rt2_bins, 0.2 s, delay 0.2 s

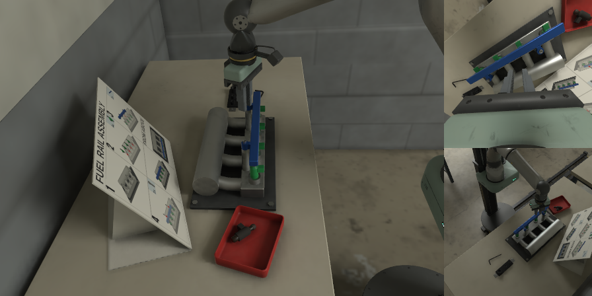R 604 -107 205, 0 0 -100, 42 91 0, 18. Camera 542 707 729, 12 -77 -63, -99 -10 -8

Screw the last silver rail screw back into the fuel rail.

0 128 115 128 128 128 212 214
